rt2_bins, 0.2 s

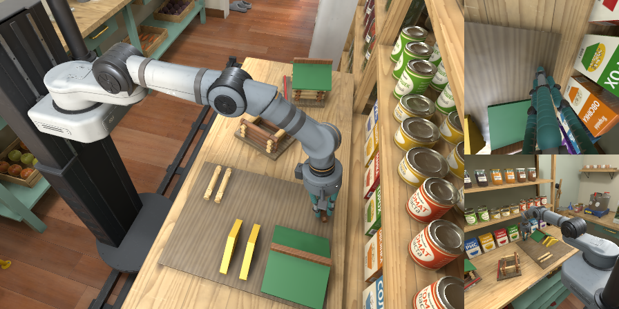R 796 6 32, 24 0 -97, 63 76 16, 23. Base. Camera 668 -496 814, -20 61 -76, 95 30 -1

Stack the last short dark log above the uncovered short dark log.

0 128 129 129 128 128 126 223 128 128 128
